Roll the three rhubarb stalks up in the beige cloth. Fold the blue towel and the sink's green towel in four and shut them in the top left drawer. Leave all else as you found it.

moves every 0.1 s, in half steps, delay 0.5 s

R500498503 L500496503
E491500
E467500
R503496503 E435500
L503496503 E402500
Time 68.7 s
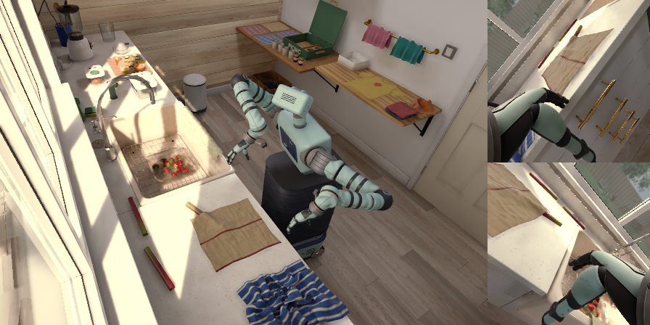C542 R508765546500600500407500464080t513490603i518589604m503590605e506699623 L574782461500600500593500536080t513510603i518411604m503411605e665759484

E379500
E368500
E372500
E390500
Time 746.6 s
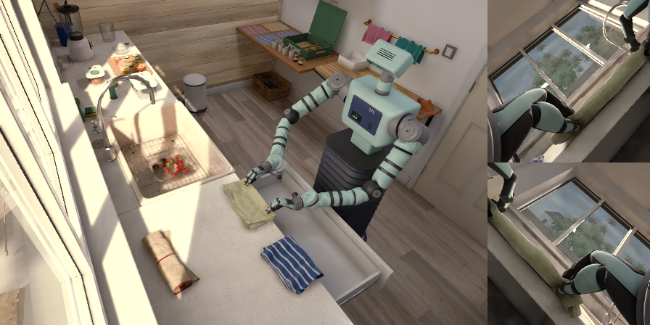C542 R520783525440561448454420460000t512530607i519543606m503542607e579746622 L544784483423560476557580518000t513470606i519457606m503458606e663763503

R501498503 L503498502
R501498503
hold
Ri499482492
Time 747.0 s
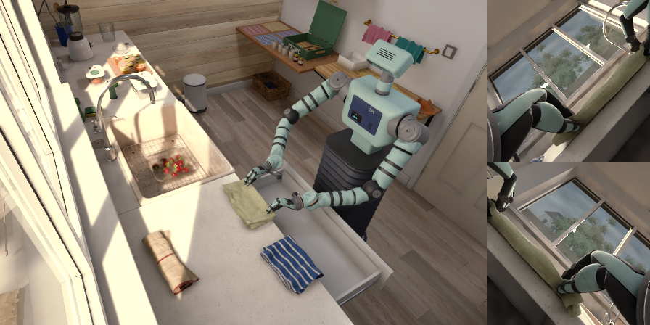C542 R520783525440561448454420460000t513532606i520543606m501542607e579747622 L544784483423560476557580518000t512469606i517458605m504458606e663763503

hold
hold
hold
R515498506501500498500 L516498504499500497500e512506500
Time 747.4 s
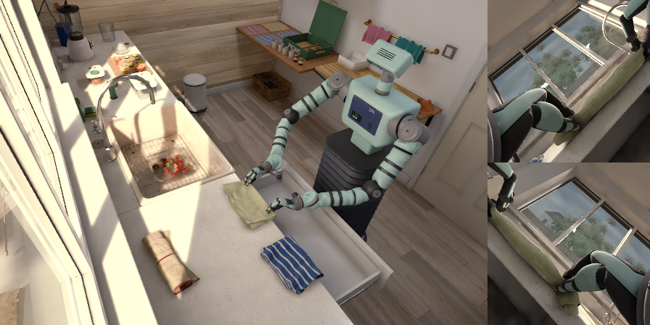C542 R520784525440561448454420460000t512532606i517544606m501541607e579747622 L544784484423560476557580518000t513469606i518458606m504458606e663764503

R526500510503500495500 L527500508501500494500e524514502
R533500511506502494500 L533498511502498492500e530514496
R536502513506502494500 L536500513502498492500
R536504513506500494500 L536504513503498490500
R534506512507502492500 L534504512503498490500
R531508510507502492500 L533510511503500490500
R529510509507502492500 L529512509504500489500
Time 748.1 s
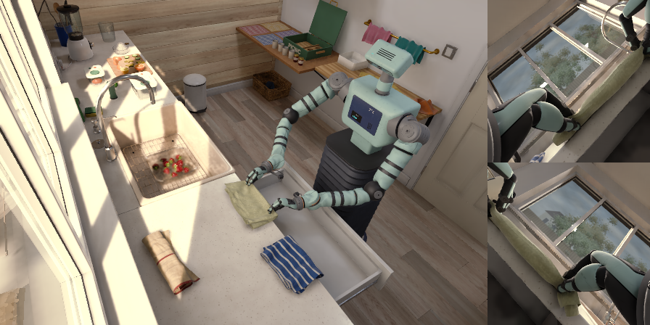C542 R524784526441563449452422459000t512532606i517544606m501541607e579748625 L547785485425562477559578519000t513469606i518458606m504458606e668766503

R527514508508502490500 L527514508504498489500
R526516507508502490500e501500503 L527518508504498489500
R526520507508502490500 L526520507504498489500
R526522507510502490500 L523520508504498489500
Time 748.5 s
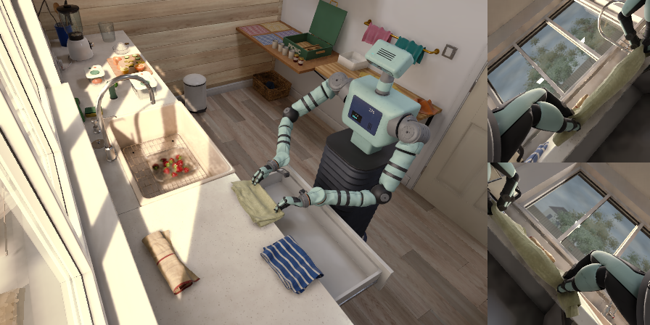C542 R531786529444569453447427456000t513532606i517544606m501541607e580750630 L555786487431568477565573521000t513469606i518458606m504458606e675767498

R524520506509502489500 L522522505504498489500
R521520507508502490500 L522520505505498487500
R519520506508502490500 L519520506505498487500
R518520505509502489500 L518520505504496489500
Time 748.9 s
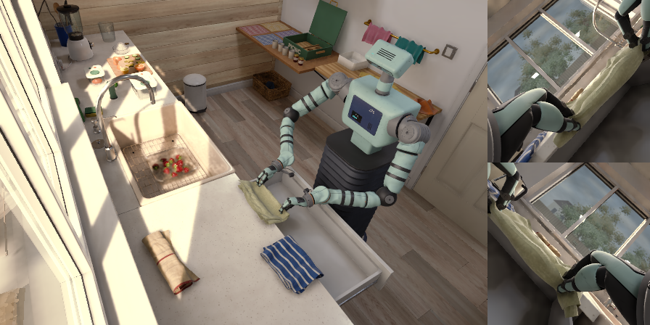C542 R537791531449575458442434453000t513532606i517544606m501541607e581751631 L561791489437575478571567524000t513469606i518458606m504458606e679767496

R518518505509502489500 L518518505504496489500
R516518504509502489500 L515518506505498487500e500494488
R513520505509504489500 L515520506505498487500
R513520505508504490500e499498490 L514520503505498487500
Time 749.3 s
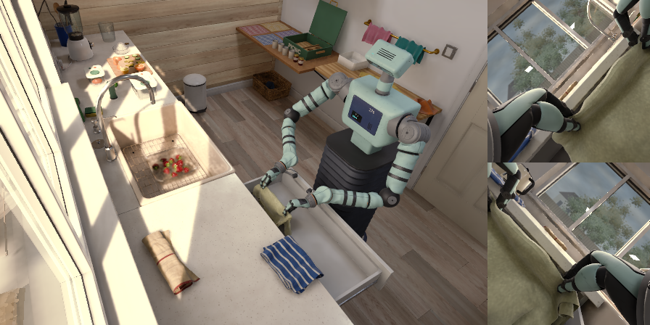C542 R542796532454581464436442450000t513532606i517544606m501541607e582752631 L566796491445581480576559528000t513469606i518458606m504458606e681767495

R513518505508502490500e499496490 L514518503505498487500
R511518504509502489500 L511518504505498487500
R511520504510502487500 L509520505505498487500
R510520506510502487500 L509522505505498487500
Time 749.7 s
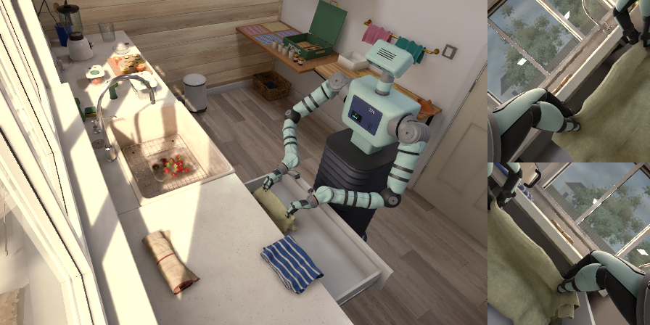C542 R546802533461587470431451448000t513532606i517544606m501541607e583753630 L570802492453587482581550532000t513469606i518458606m504458606e682766494

R509522505509500489500 L510522503505500487500
R507522504509500489500 L508520502506500485500
R507518504509502489500 L505518503505498487500
R505514503507502492500 L505514503503498490500
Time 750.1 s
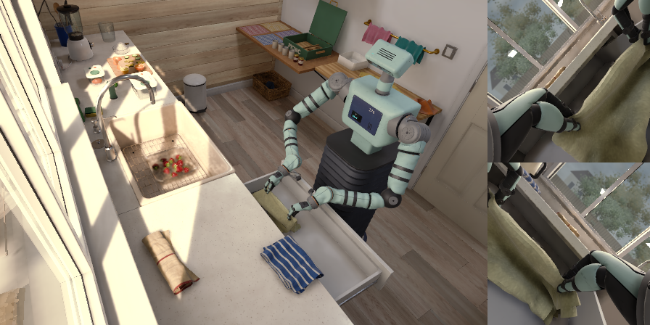C542 R549807534468592476426460446000t513532606i517544606m501541606e583753628 L572807493462591485585541535000t513469606i518458606m504458606e681766494

R503506502503500495500 L505506503
R502498501501500498500 L503500502501500498500
R501496503
hold
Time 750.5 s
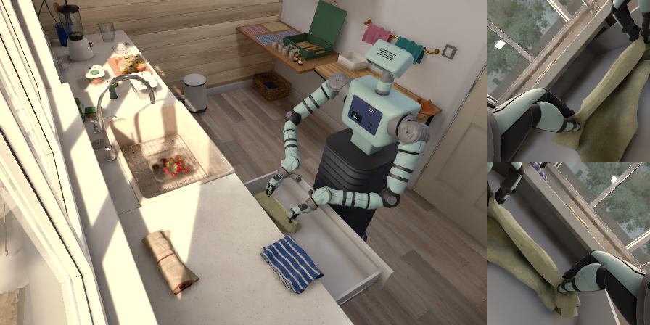C542 R551812535476596483422471445000t513532606i517544606m501541606e584753626 L574812493472595489588530537000t513469606i518458606m504458606e679765494

hold
hold
L500498500
hold
